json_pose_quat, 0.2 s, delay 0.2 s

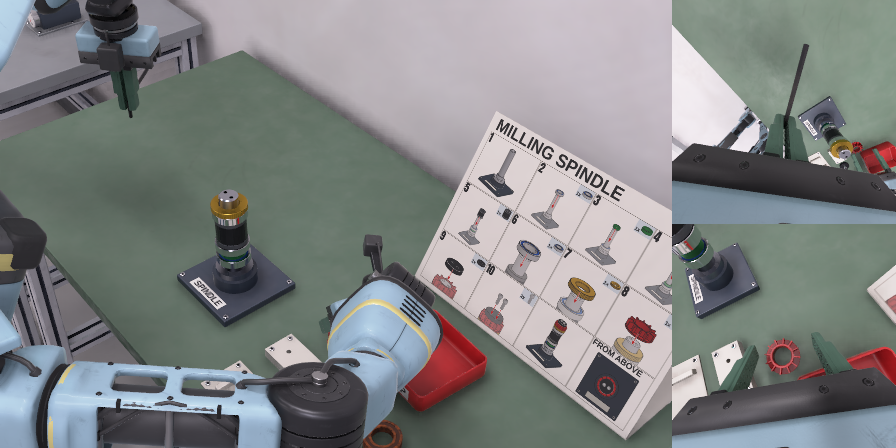R 604 -196 53, 17 62 -77, 97 -26 0, 75. L 496 216 272, 1 0 -100, 66 -75 1, 4. Base. Camera -9 -892 1006, 49 59 -64, 77 -64 1
{"right": {"position": [0.604, -0.196, 0.053], "rotation": [0.206, -0.745, -0.574, -0.271], "gripper": 0.075}, "left": {"position": [0.496, 0.216, 0.272], "rotation": [0.003, 0.937, 0.350, 0.002], "gripper": 0.004}, "base": [0.000, 0.000, 0.000]}

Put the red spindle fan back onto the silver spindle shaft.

{"right": {"position": [0.595, -0.196, 0.018], "rotation": [0.207, -0.744, -0.575, -0.271]}, "left": {"gripper": 0.000}}
